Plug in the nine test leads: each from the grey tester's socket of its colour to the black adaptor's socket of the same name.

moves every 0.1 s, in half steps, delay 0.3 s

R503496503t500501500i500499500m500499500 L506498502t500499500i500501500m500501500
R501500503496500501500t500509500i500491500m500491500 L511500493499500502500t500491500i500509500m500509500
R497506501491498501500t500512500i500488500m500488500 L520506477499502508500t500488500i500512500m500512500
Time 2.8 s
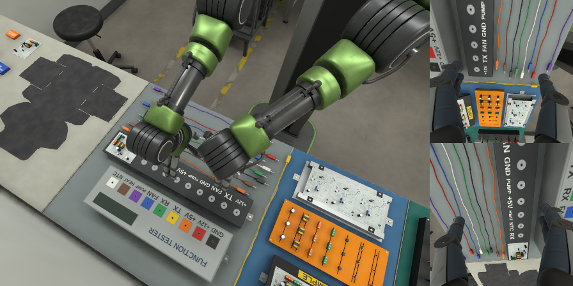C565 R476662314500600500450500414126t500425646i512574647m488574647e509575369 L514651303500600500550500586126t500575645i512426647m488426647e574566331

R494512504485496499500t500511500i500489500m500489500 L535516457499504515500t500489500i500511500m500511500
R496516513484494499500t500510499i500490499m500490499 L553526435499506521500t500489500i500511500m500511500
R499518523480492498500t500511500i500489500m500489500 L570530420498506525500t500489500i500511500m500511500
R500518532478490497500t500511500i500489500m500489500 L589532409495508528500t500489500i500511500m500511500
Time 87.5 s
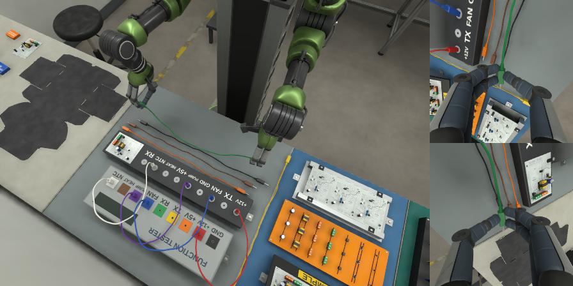C565 R435667370479591464432460438005t500490643i512512646m488512646e485605449 L533668315478592468521537591005t500511643i512489646m488489646e573607396

R516430474459530496500i500472485 L458430498491480537500
R514432471459530496500 L456432493492482540500
R515434469459530496500 L452436491492482540500
R514438467460530494500 L449438488494482540500
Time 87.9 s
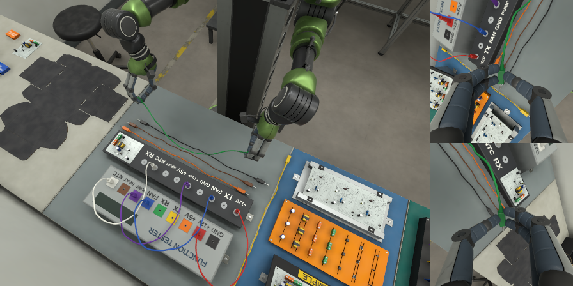C565 R437655365473581448423449462005t500490643i512512646m488512646e492601456 L526656314464584460502544590005t500511643i512489646m488489646e573604402

R513442464460530494500 L446442485493482542500
R512446462460530494500 L443446482495484543500
R512450460460530492500 L440450479497484545500
R513456458460530492500 L437456475496484547500
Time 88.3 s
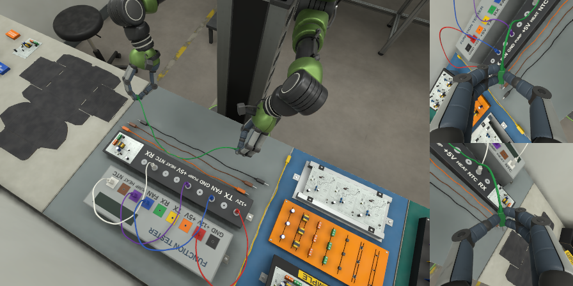C565 R440645360464569437417446488005t500490643i512512646m488512646e495596463 L517645312450573453483545587005t500511643i512489646m488489646e573603405

R512462455458528492500 L436462471496484547500
R510470455460528492500 L435468468497486545500
R508478454461526490500 L436474466498488546500
R505486455463524491500 L434482464499490544500
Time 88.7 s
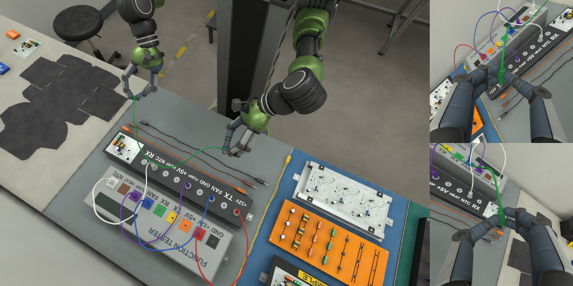C565 R441637352455555430415449514005t500490643i512512646m488512646e490593471 L507637308438557446464540584005t500511643i512489646m488489646e573603406

R506492453463524491500 L435490462498490542500
R506502453465522492500 L434496459499490540500
R506508453464520494500 L434504458499490538500
R506518453464518494500 L431510456499490538500
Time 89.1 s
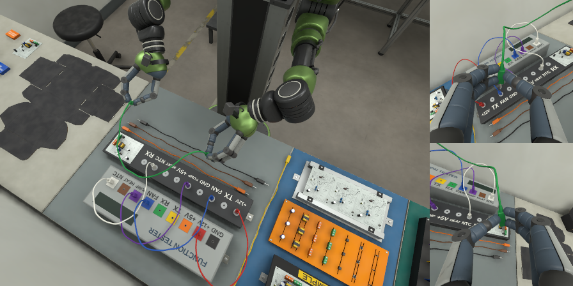C565 R442633345447542427416459537005t500490643i512512646m488512646e480593475 L496633302430540441449530581005t500511643i512489646m488489646e574605401

R504528453464518494500 L431518454498490535500
R504538453464516494500 L429528454499490532500
R504548453464512494500 L432534452499490527500
R505554457468508495500 L437540456500492523500
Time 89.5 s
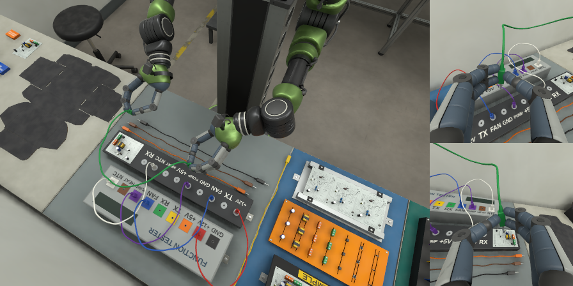C565 R442636337440530426420472553005t500490643i512512646m488512646e469597472 L484634295426524437439518577005t500511643i512489646m488489646e574607393

R501558462473508497500 L443542458500492519500
R497564467475506498500 L448546462498492516500
R494576468477504498500 L448554462500492513500
R494590468477500498500 L449564463500490511500
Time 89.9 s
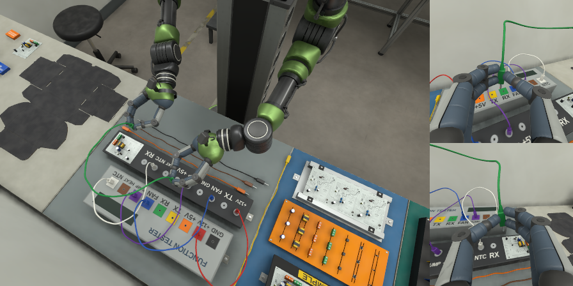C565 R442644330436518426423485562005t500490643i512512646m488512646e465602463 L473640287427513433434509574005t500511643i512489646m488489646e571610382

R492598469482498496500 L453572464501490509500
R492602474487494495500 L460574469502490507500
R492596480491492495500 L470570477501490503500
R492586487494492494500 L479560482502492501500
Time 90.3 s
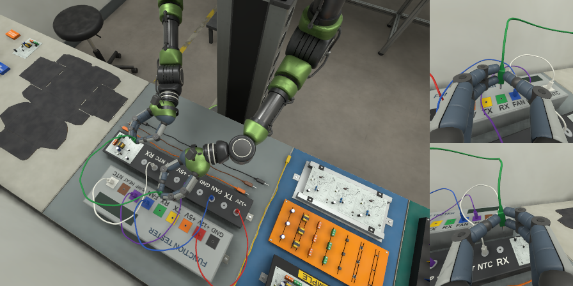C565 R441658324434509425424494565005t500490643i512512646m488512646e465607451 L465650281430508429429505570005t500511643i512489646m488489646e565612372

R494568492498494495500 L487548489503492499500
R495550496499496496500 L492534493
R498530499 L498522499
R500514500501498498500
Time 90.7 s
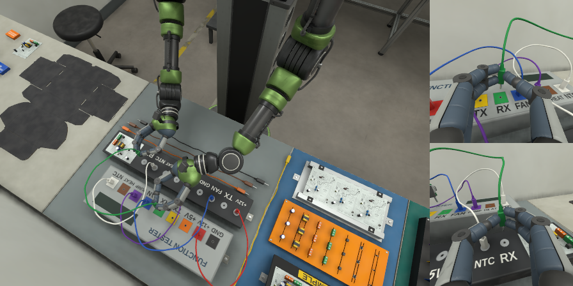C565 R439673321438508422422499562005t500490643i512512646m488512646e467610439 L460660277434508426426503567005t500511643i512489646m488489646e558612364

hold
Rt500529482i500471484
hold
L500498500
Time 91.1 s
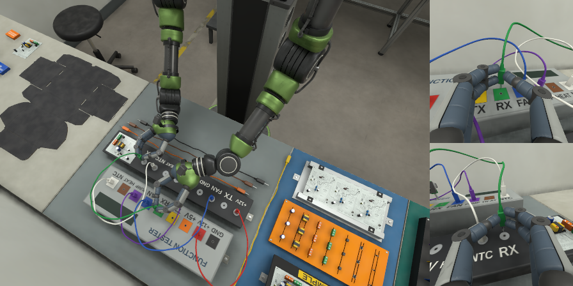C565 R439676321439509421421500561005t500490643i512512646m488512646e467611436 L460663276435508425425503566005t500511643i512489646m488489646e557612362

hold
hold
hold
R501498503
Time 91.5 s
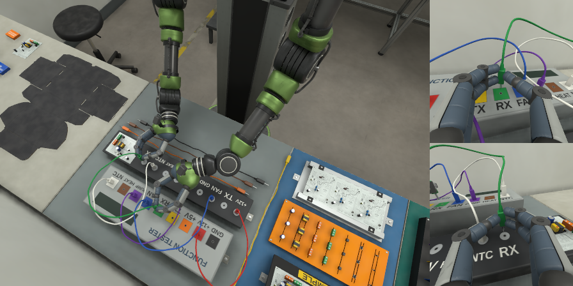C565 R439676321439509421421500561005t500490643i512512646m488512646e467611436 L460663276435508425425503566005t500511643i512489646m488489646e557612362

hold
hold
hold
R499504502496502499500 L499504502
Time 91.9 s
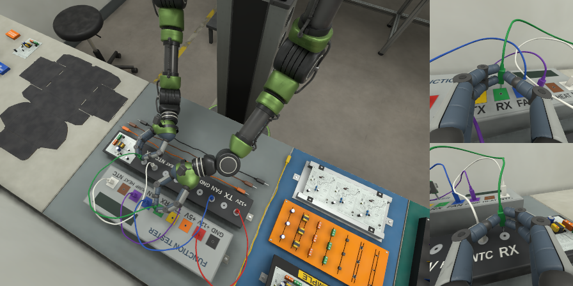C565 R439676321439509421421500561005t500490643i512512646m488512646e467611436 L460663276435508425425503566005t500511643i512489646m488489646e557612362

R499510504495502496500 L499510502
R499514504 L497514501
R499514504 L499514502
R499514502 L499514502
R499514502 L501514503
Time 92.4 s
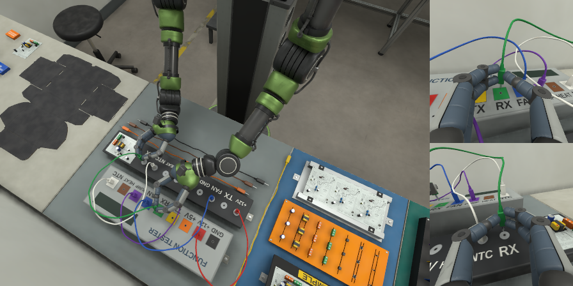C565 R439678321438508422421502562005t500490643i512512646m488512646e466611434 L460665276435508425425503566005t500511643i512489646m488489646e556612361

R501518503 L501518503
R502522501 L501522503
R502526501 L501526503
R502530501 L500528500
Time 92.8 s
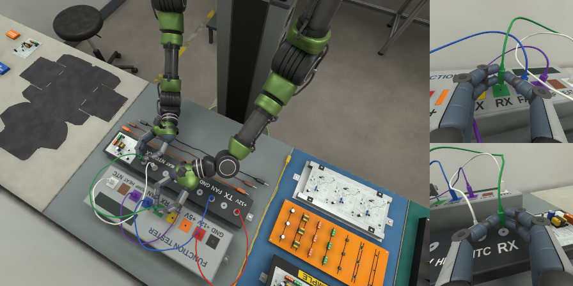C565 R438680321438508422422502562005t500490643i512512646m488512646e466611432 L459667276435508425425503566005t500511643i512489646m488489646e555611360

R501530503 L502530501
R499528502 L502530501
R499526502
L502520501
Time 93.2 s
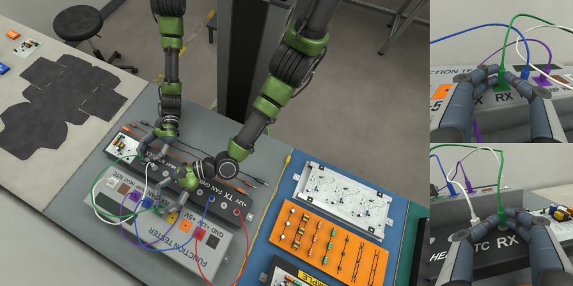C565 R439684321438507422422502562005t500490643i512512646m488513646e466612427 L459671276434508425425503566005t500511643i512489646m488489646e552611357

Rt500530481i500473486
hold
hold
R499516502t500516492i500485494m500486494 L502516501t500473483i500524487m500524487
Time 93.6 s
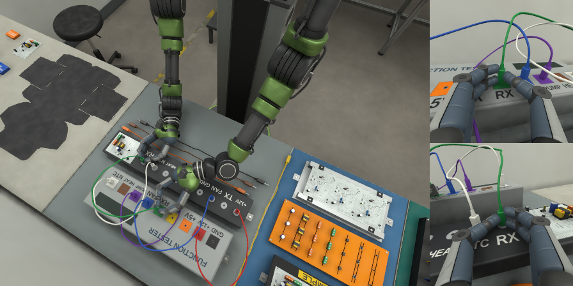C565 R439685321438506422422502562005t500490643i512512646m488513646e465612425 L459672276434508425425503566005t500511643i512489646m488489646e551610355

R499514504t500499500i500499500m500499500 L502514501t500486493i500513494m500512494
R499512504t500498500i500501500m500501500 L500512500t500502501i500499499m500498499
R499508504t500497500i500502500m500502500 L501508503t500508503i500494501m500493501
R500502506i500502500m500503500 L503502503t500509503i500493501m500493501
R504498512 L507494509t500508502i500494501m500493501
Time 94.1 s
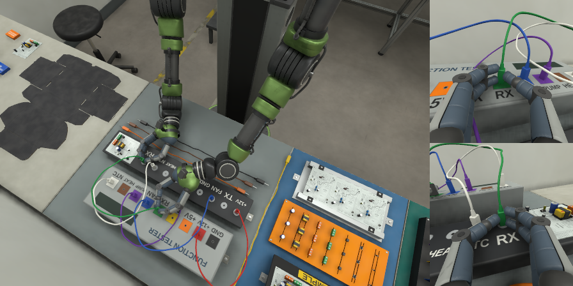C565 R439685321438507422422502562008t500488643i512513647m488514646e465612426 L459672277434508425425503566007t500512643i512487646m488488646e551611356

R512494521i500501499m500503500 L517490519t500503501i500497500m500493501
R523490536m500503500 L528486533i500500499m500494501
R542480560 L550478556t500499500i500501500m500498501
R558470576500500500500m500502500 L565470574m500501500
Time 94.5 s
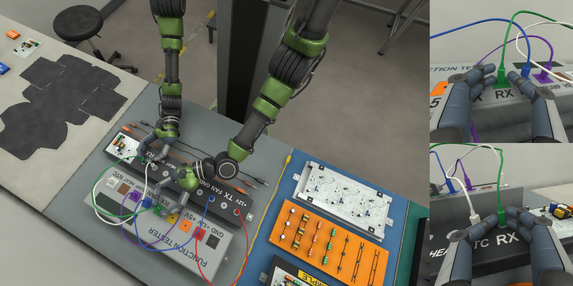C565 R439684322438508422422502562012t500486643i512515647m488515646e466612429 L460671277435509425425503566022t500520646i512481647m488482647e553611358

R555468573510496508500t500498501i500502501m500501500 L568468573496508499500m500503499
R542470560521494514500t500496502 L561470562493516495500
R531474545531490520500t500496502i500502501 L557478550491524490500
R525476538536488519500t500496501 L557482542491526484500m500501500
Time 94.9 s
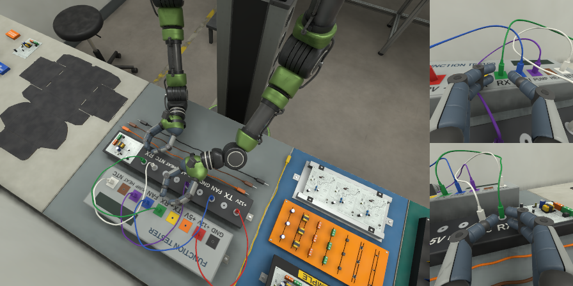C565 R447681332438509422421501562013t500486643i512516646m488518646e463610442 L469668287434509426426503567022t500520646i512482647m488480647e564612370

R523478536539484520500t500498501i500501500 L559486538492526480500
R521478535538484518500 L560488534495526479500
R516482531534486516500 L556492528497522480500
R514484526529486513500 L550494522497518480500
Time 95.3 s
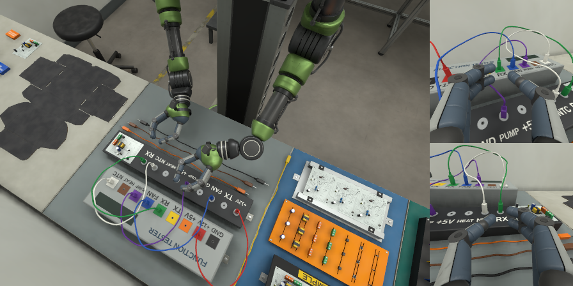C565 R451677339442518421419481555018t500482645i512517647m488518646e459605455 L478664295425511435436512576021t500520646i512482647m488482646e569611380

R510488520528486512500 L543496517497514480500
R498486523529490514500 L547498517497514478500
R488486528534492518500 L553498517499516474500
R482486534539494520500 L562500516498518470500
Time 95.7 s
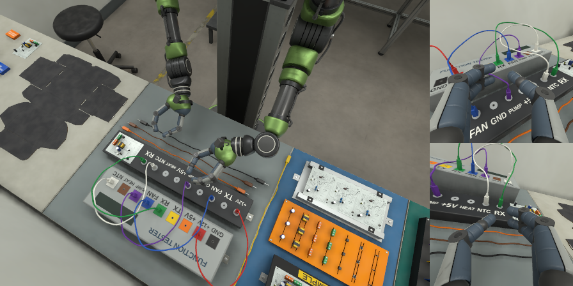C565 R454674344447528420417465543019t500481646i512518647m488518646e457601464 L486663299420519444447521582020t500520646i512482647m488482646e569610387

R477486534541494521500 L565500515499518466500
R473490533544494520500 L568502511500518464500
R474492531543490517500 L567504509501518462500
R475494529543488515500 L568508507501516460500
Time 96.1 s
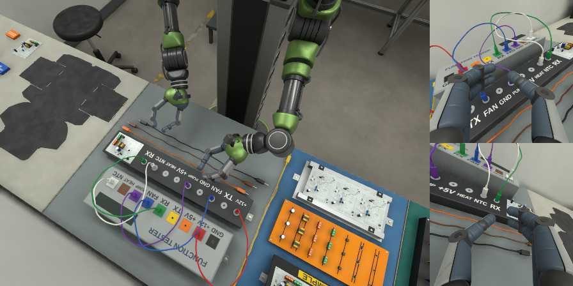C565 R451672349447538424420448530019t500481646i512518647m488518646e460598470 L495663302418531451460529587020t500520646i512482647m488482646e567609392

R475496527542484513500 L568510507500516460500
R474496525542482513500 L568512505500514458500
R474500525543480511500 L566514504500514458500
R472502524543480509500 L565516502500514458500
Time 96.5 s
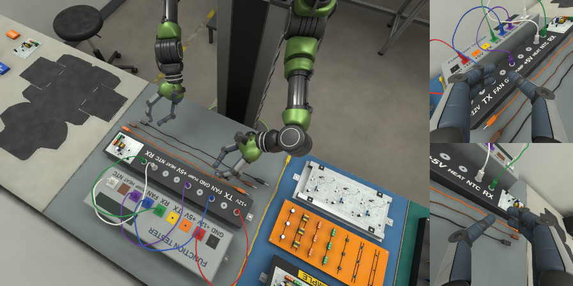C565 R447671354447551432424436511019t500481646i512518647m488518646e468597472 L507664304423549459475536590020t500520646i512482647m488482646e565608393

R470504523542478507500 L566518500500514458500
R469508521543478505500 L564520499501514456500
R468510518544476503500t500499500 L560522498501514456500
R469512516544474503500 L556524497501514456500
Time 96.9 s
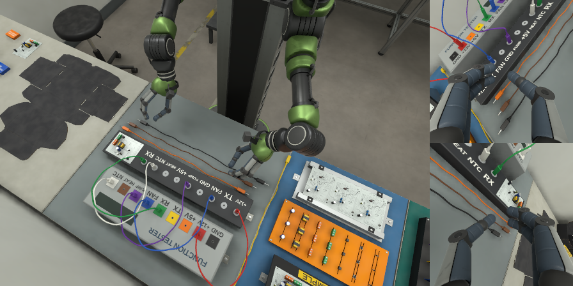C565 R443672358452563439428432486019t500481646i512518647m488518646e476598469 L518667305433566465492540591020t500520646i512482647m488482646e564609392

R469516516542474500500 L553526495500514458500
R469518515541474498500 L548528496502514458500
R470520513542474496500 L544530496502514458500
R473522511540472495500 L537530496504516459500
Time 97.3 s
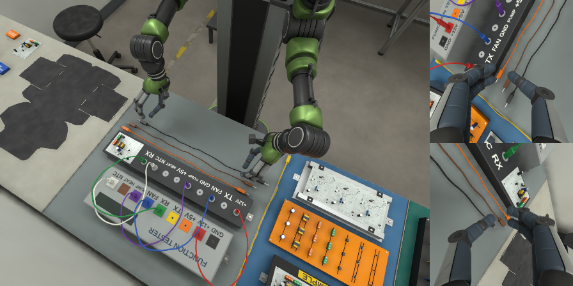C565 R438674361459576450433437460020t500481646i512518647m488518646e481602460 L528672304449581470510540591020t500520646i512482647m488482646e564609390

R475524510541472493500 L534532495503516461500
R478526507541472491500 L529534497503516461500
R481528506539472491500 L522534497503518461500
R483528505538472490500 L518532498504516465500
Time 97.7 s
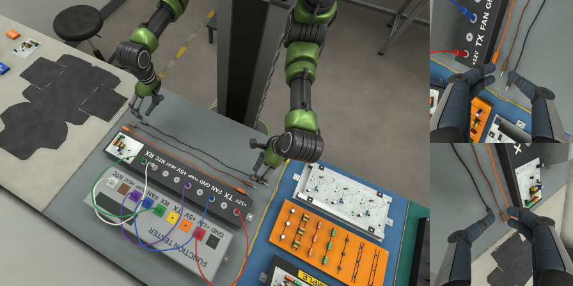C565 R433678363468587462440451437020t500480646i512518647m488518646e479606449 L535677304466591475526534590020t500520646i512482647m488482646e565610385

R488526504534476489500 L513530498505516468500
R492522504529480491500 L509524499505514474500
R495518502522484493500 L504520501503512480500
R497512501515490495500 L502512501503508486500
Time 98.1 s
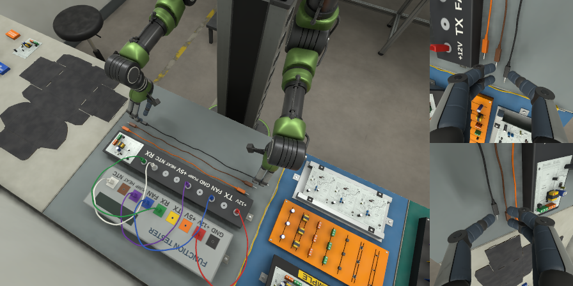C565 R431683364478595478450470419020t500480646i512518647m488518646e474610438 L539683303483597480541525588020t500520646i512482647m488482646e565611380

hold
hold
hold
R502512501501500492500 L502512505503498499500
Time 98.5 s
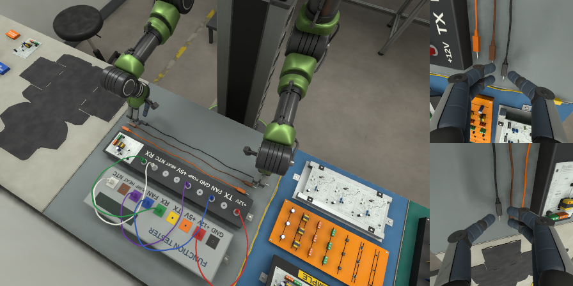C565 R430686364483598486454480413020t500480646i512518647m488518646e471611432 L539686303492598483548519586020t500520646i512482647m488482646e565611377

R503526499502502484500 L504526506508498496500
R501536498504502482500 L503536503511498493500
R501538498507502486500 L502536501513500494500
R500528500507500492500 L500528500
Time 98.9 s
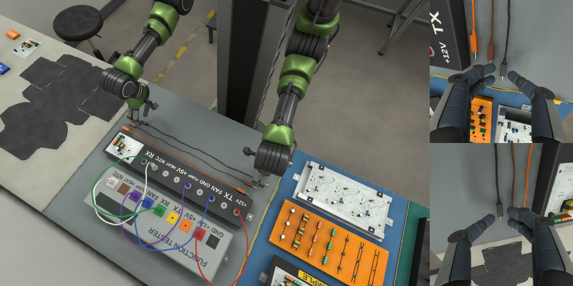C565 R430687364487598487454482413020t500480646i512518647m488518646e470611430 L540687304493598484547517586020t500520646i512482647m488482646e565611376

R501516503 L501516503505500498500
R506506513503500499500 L506506508
R512500521 L507502515
R510492520499500502500 L510500519
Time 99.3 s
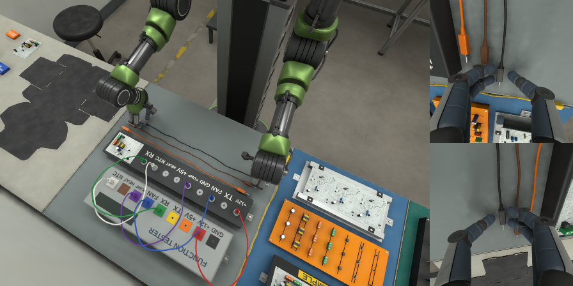C565 R430693364493599491452489413020t500480646i512518647m488518646e468612426 L540692303496599490548511587020t500520646i512482647m488482646e563612372

R507482511496500505500 L510498520
R501472498494500511500 L508492513497500501500
R497468490496502518500 L502482505493500502500
R497474490497502516500 L497472497488500498500
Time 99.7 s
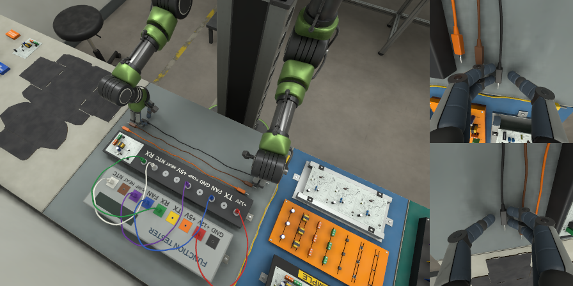C565 R432692367492599491452488413020t500480646i512518647m488518646e469611428 L541693306496599490548511587021t500520646i512482647m488482646e564612374

R499486496 L494468494484498492500
L494474494
hold
L498494499496500499500
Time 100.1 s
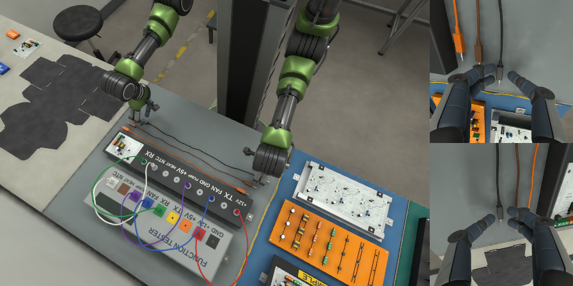C565 R431688365484598489453482414020t500480646i512518647m488518646e470611431 L541689306497599485548515587020t500520646i512482647m488482646e565611377

hold
hold
hold
R500520500508502496500 L501520503508496496500
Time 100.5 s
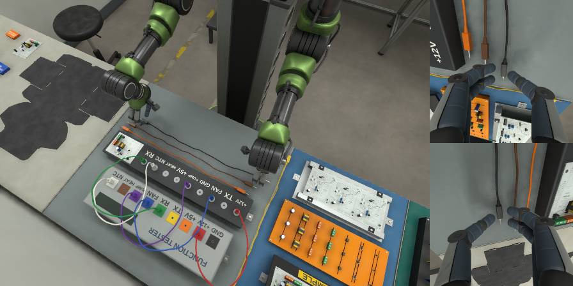C565 R431687365484598488453482414020t500480646i512518647m488518646e470611431 L540687305499598481547517586020t500520646i512482647m488482646e566611378

R499536497513504494500t500505500i500496500m500497501 L501538503513492494500t500495500i500505500m500504500
R499538497513504494500i500495500m500496501 L502540501511492493500t500494500i500506500
R499528497t500505500i500495500m500496500 L500528500t500494500m500505500
R500518500t500506500i500495500m500494500 L502518501503498499500t500494499i500506499m500505500
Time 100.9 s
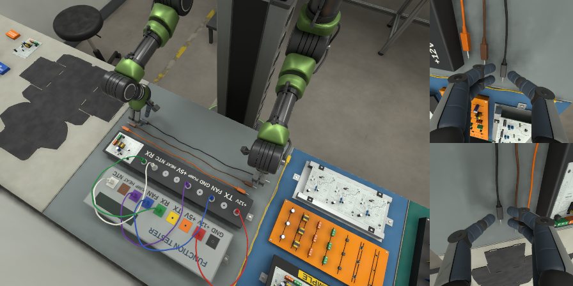C565 R431690365485599492452485414019t500481646i512517647m488518646e469611429 L541690305501599484546514588019t500519646i512483647m488483646e565611375

R501512503t500505500i500495500m500494500 L501512503t500494500i500506500m500505500
R501514503500500500500t500503500i500497500 L500514500t500499500i500501500m500501500
R500516500t500506497i500493497m500494497 L498516499t500487494i500512495m500511495
Rt500519490i500482491m500483491 L499518497t500475485i500523488m500522489
